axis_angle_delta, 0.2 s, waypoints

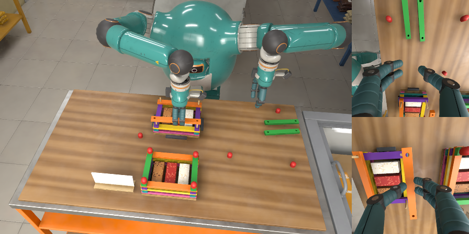R 516 30 121, 2 0 -100, 99 13 2, 14, tips 0 -16 146, 12 15 147, -12 16 146. L 386 285 148, 0 0 -100, 99 12 0, 31, tips 0 25 145, 12 -24 147, -12 -24 147. Base. Camera 1143 159 839, -65 -15 -74, -23 97 0

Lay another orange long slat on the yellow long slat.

right position: -0.6 0.1 -0.2; rotation: -0.63 -0.43 0.64 0.3; gripper: 0.1; thumb: 0.0 0.7 -0.2; index: 0.0 -0.5 -0.1; middle: 0.0 -0.2 -0.1
left position: 0.0 0.0 0.0; rotation: 0.96 -0.09 0.25 0.2; gripper: 3.2; thumb: 0.0 0.0 0.1; index: 0.0 -0.1 0.0; middle: 0.0 0.0 0.0
base: 0.0 0.0 0.0
